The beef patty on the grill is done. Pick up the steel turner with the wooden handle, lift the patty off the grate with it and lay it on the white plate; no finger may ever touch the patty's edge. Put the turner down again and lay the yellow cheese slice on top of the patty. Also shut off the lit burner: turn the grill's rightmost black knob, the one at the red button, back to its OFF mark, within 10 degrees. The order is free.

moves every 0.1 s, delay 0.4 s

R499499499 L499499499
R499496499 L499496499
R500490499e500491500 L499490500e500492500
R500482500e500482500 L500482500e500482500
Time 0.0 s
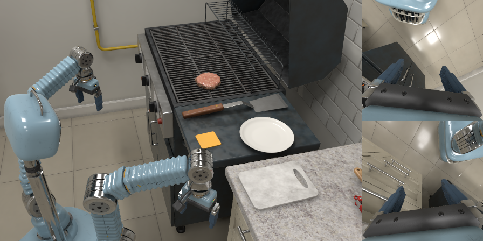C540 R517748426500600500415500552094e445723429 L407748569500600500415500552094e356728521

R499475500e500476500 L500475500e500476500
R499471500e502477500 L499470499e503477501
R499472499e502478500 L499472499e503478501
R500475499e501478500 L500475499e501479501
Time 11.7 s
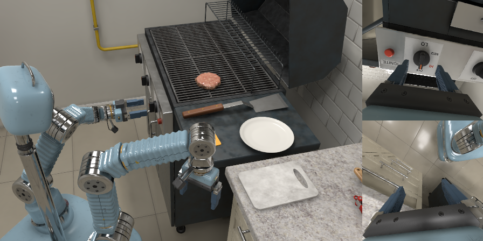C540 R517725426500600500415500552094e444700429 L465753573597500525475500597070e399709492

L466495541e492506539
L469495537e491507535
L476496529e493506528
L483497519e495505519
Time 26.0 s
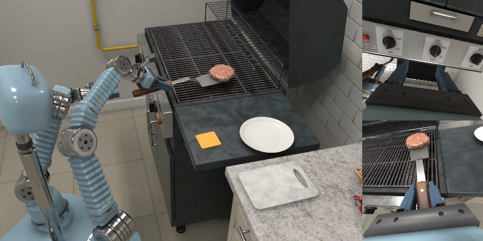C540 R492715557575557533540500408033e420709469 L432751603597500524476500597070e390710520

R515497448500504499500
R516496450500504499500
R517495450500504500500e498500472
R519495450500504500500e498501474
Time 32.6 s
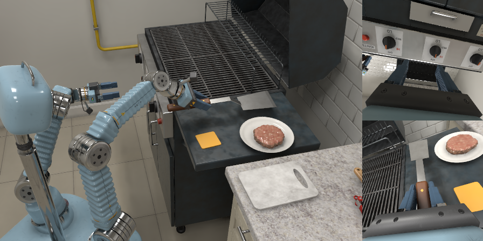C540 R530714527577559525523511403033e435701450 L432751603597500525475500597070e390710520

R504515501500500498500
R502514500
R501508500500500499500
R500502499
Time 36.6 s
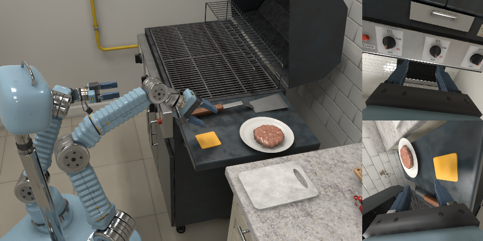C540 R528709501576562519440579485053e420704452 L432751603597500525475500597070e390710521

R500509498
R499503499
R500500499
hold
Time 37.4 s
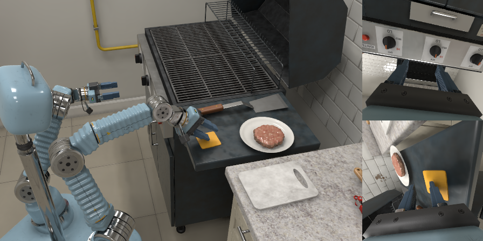C540 R531722495576562519440579485036e417705449 L432751603597500525475500597070e390710521

R499501499
R500501499
R500501499
R500502499
hold
R500499499
hold
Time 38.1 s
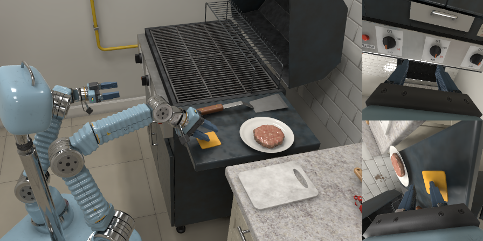C540 R531723495576562519440579485036e417705449 L432751603597500525475500597070e390710521

hold
hold
hold
hold
hold
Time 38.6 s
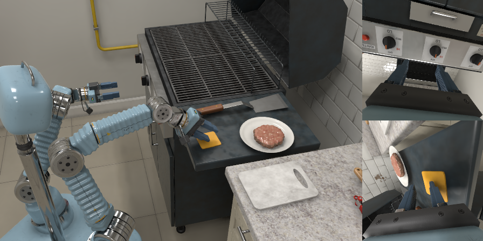C540 R531723495576562519440579485036e417705449 L432751603597500525475500597070e390710521

Re503498493
R499499499e507496484
Re511494478
Re512495478
R493499498e506498479
R484499496e494502484
R477499493
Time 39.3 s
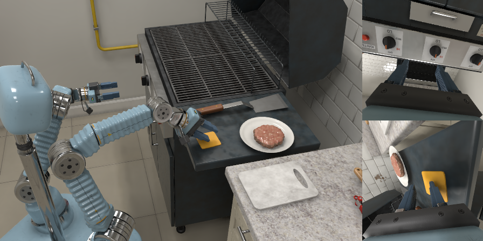C540 R531723495576562519440579485035e418704446 L432751603597500525475500597070e390710521

R473499492
R475499493500499500500
R480499494
R487500496500500500500
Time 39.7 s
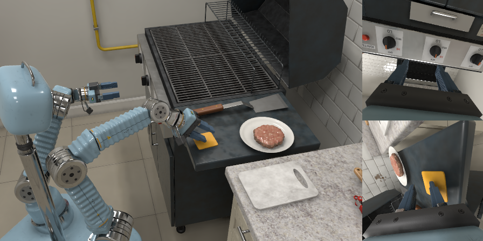C540 R527723494576562519440579485035e420703437 L432751603597500525475500597070e390710521

hold
R498499499
hold
hold
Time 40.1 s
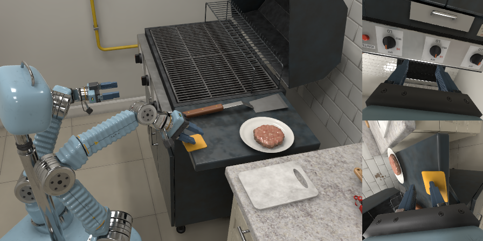C540 R518723492576561520441579485035e412706433 L432751603597500525475500597070e390710521

hold
Re508497489
Re516495480
Re520495476
R498496499500500499500e516497479
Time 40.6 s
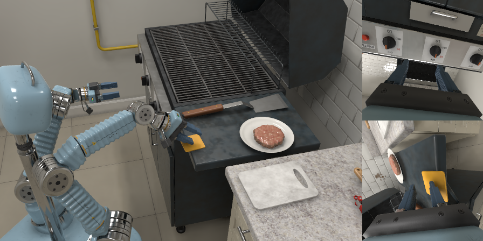C540 R517723492577561519440579485035e411707433 L432751603597500525475500597070e390710521

R494489498501500497500e507500484
R483486495502500494500
R467490491502500491500
R458498489502500489500
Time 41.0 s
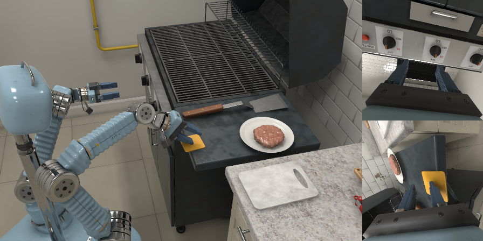C540 R517723492577561519440579485036e416705426 L432751603597500525475500597070e390710521

R461507490503500487500
R474515493503500487500
R487521496503500488500
R501519499503500490500e479515504
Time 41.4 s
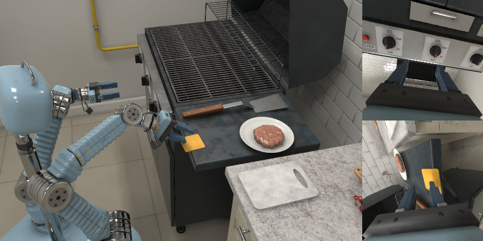C540 R508719489582553521449585487036e412708420 L432751603597500525475500597070e390710521

R514511502502500493500e495502509
R521503504501500495500e503493514
R522499504501500497500e506491515
R516498503501500498500e507491510
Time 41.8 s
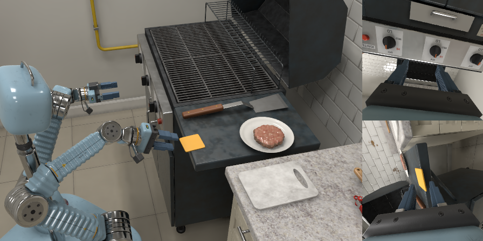C540 R499726487590536523465593491036e394720416 L432751603597500525475500597070e390710521

R509498501e507494502
Re505497498
hold
R500498499
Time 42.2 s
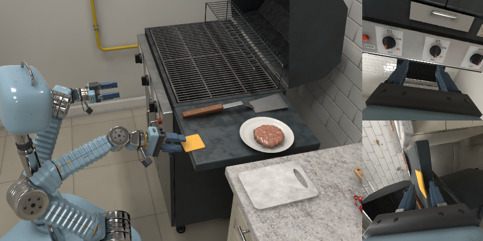C540 R506728489593530523471595493036e393719421 L432751603597500525475500597070e390710521

hold
hold
hold
hold
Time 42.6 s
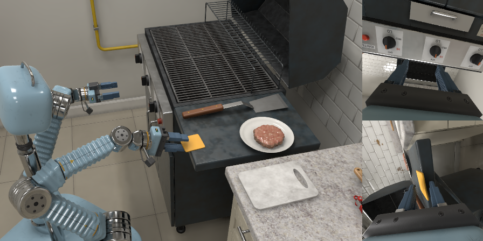C540 R508728489593529523472596493036e395718421 L432751603597500525475500597070e390710521

hold
hold
hold
R500499499500500500471
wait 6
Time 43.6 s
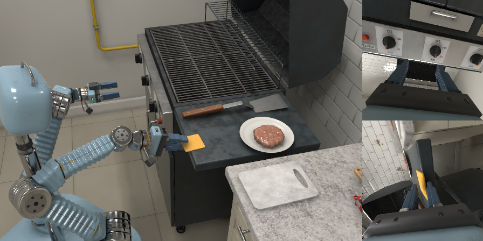C540 R508728489593529523472596493017e395718421 L432751603597500525475500597070e390710521

hold
R503488499
R508475500500500501500
R517464501499500503500
R526461501499500503500
R539471500500500502500
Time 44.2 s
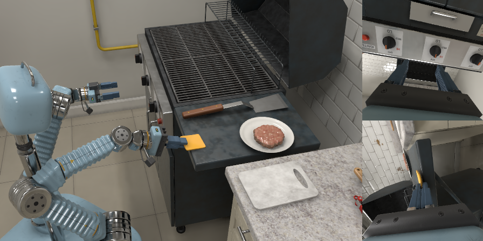C540 R508728489593529523472596493004e395718421 L432751603597500525475500597070e390710521

R548483499500500501500
R554491498500500501500
R554493498500500501500
R554493498500500501500
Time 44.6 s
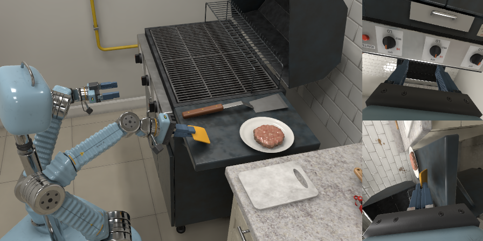C540 R516714490592533523468594492004e406711420 L432751603597500525475500597070e390710521

R554493498500500501500
R554495499500500501500
R553496501500500501500
R552499505500500501500
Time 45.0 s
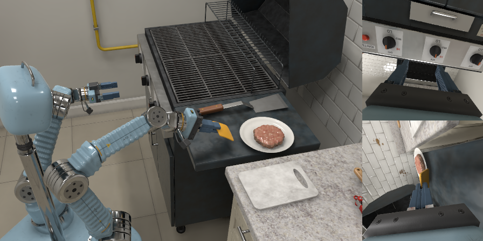C540 R538711490591536523465593491004e423704424 L432751603597500525475500597070e390710521

R550502508500500502500
R540504508
R529503506500499501500
R514500503
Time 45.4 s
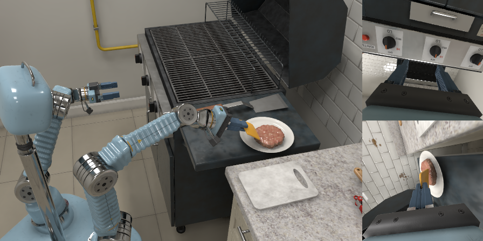C540 R558709490590538522463592491004e443700428 L432751603597500525475500597070e390710520

hold
hold
hold
hold
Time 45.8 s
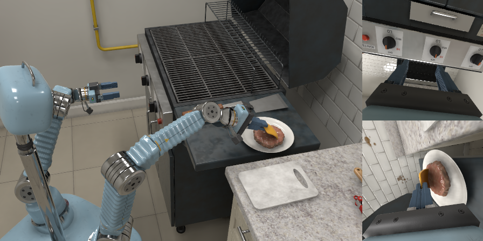C540 R576712493588541522460591490004e462701430 L432751603597500525475500597070e390710520

hold
hold
R498498501
hold
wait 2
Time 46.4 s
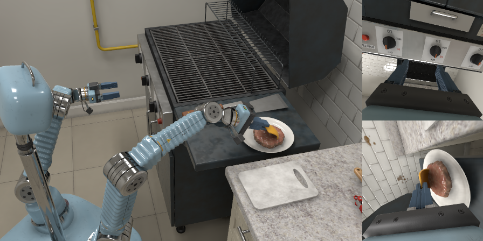C540 R577711494589541523461591490004e464701430 L432751603597500525475500597070e390710520

R503496500
R507494501
R510497502
R509501502
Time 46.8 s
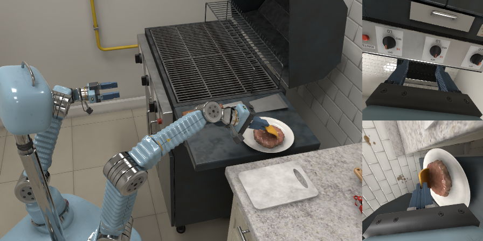C540 R576711494589541523461591490004e464701430 L432751603597500525475500597070e390710520

R504505501
R498508499
R493509498
R492509497
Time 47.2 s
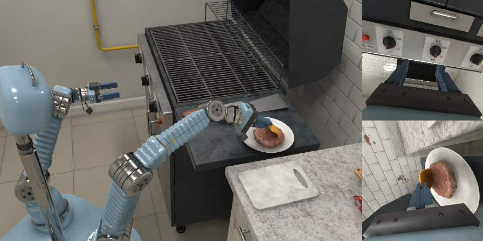C540 R579711495588541523460591490004e468702430 L432751603597500525475500597070e390710520

R492507497
R493505497
R495502498
hold
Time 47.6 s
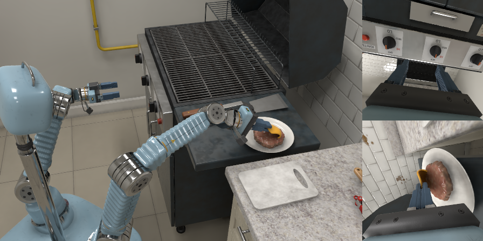C540 R579715495589540523461591490004e467702430 L432751602597500525475500597070e390710520

hold
hold
hold
hold
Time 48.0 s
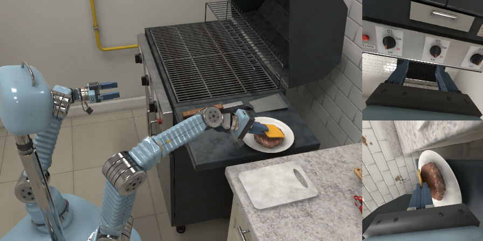C540 R577717494589541523461591490004e463701430 L432751603597500525475500597070e390710520

hold
hold
hold
R499498500500500500508
hold
R499498499
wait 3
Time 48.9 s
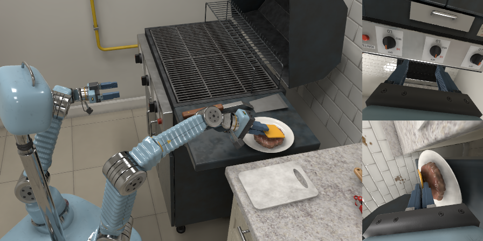C540 R577717494588541523461591490012e463701430 L432751603597500525475500597070e390710520

R495498499500500501500
R486497497499500504500e490498502
R476494494498500506500e482496500
R466488491498500505500
R463484490499500504500
R469485492
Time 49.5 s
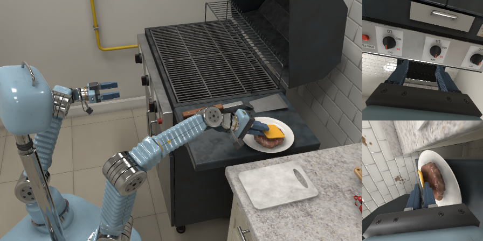C540 R576717494588541523460591490012e463701430 L432751603597500525475500597070e390710520

R480489495
R491494497
R497497498
hold
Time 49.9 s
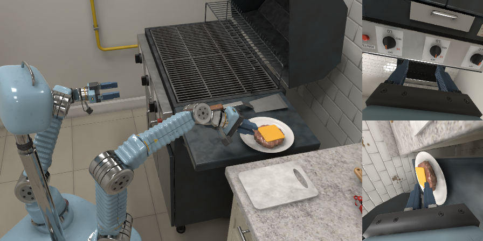C540 R564713491585547522454588488012e453700429 L432751603597500525475500597070e390710521

hold
hold
hold
hold
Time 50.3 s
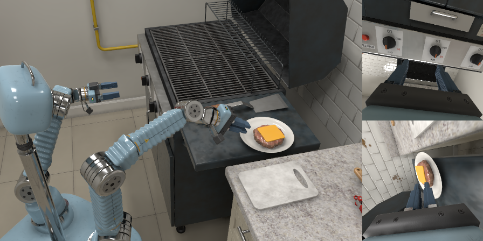C540 R559711490585548522453588488012e449700428 L432751603597500525475500597070e390710521

R500498499
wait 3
R489492497500500501540
R477484494500500502540
R465475491499500502538
R461472490499500503500
R465475491
R474482493500500502500
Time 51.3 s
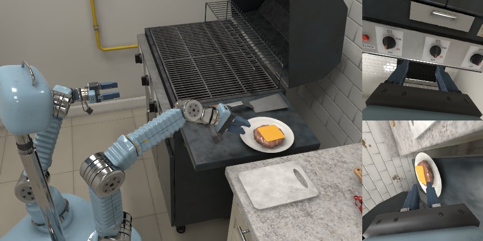C540 R558710489584549522453587488022e448700427 L432751603597500525475500597070e390710521

R486490496
R495496498
hold
hold
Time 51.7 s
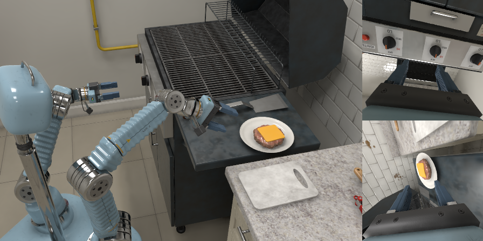C540 R543699485583552521450586487060e440700424 L432751603597500525475500597070e390710521

hold
hold
hold
hold
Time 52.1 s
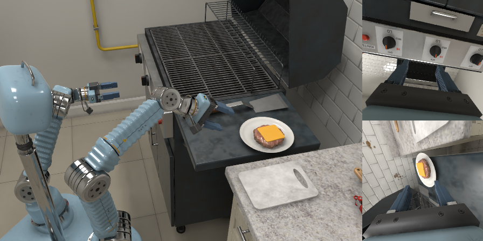C540 R541698485582553521449585487060e439701423 L432751603597500525475500597070e390710521

hold
hold
hold
hold
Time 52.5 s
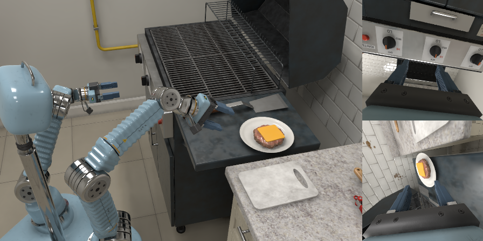C540 R541698485582553521449585487060e439701423 L432751603597500525475500597070e390710521

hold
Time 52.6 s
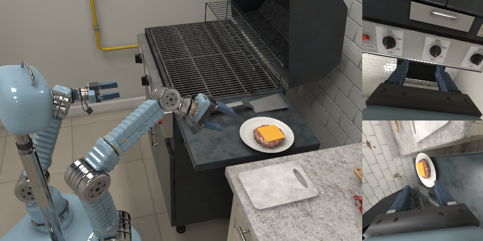C540 R541698485582553521449585487060e439701423 L432751603597500525475500597070e390710521

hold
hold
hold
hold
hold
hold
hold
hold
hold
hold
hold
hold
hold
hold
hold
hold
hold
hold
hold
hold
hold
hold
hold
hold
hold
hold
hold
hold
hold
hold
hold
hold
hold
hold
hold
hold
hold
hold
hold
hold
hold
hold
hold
R499498499
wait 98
done
